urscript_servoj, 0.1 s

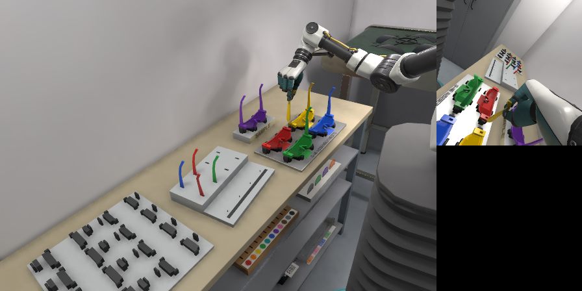R joints 34 40 75 87 -101 -68, 493 -360 165, 5 24 -97, 26 93 24, 0, tips 15 38 124, 16 52 126, 6 45 63, -11 43 56, -22 42 51. Torso joints 433. Base. Camera 154 675 697, 45 -69 -56, -86 -50 -9
servoj([0.5969, 0.7016, 1.3172, 1.5229, -1.7593, -1.1940])
rq_move(255)
set_thumb([0.015, 0.038, 0.124])
set_index([0.016, 0.052, 0.126])
set_middle([0.006, 0.045, 0.063])
set_ring([-0.011, 0.043, 0.056])
set_little([-0.022, 0.042, 0.051])
set_torso([0.433])
set_base([0.000, 0.000, 0.0000])

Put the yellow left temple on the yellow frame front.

servoj([0.5987, 0.7309, 1.2862, 1.5440, -1.7612, -1.2184])
set_thumb([0.016, 0.047, 0.122])
set_index([0.018, 0.043, 0.122])
set_ring([-0.011, 0.043, 0.055])
set_base([0.000, 0.000, -0.0003])
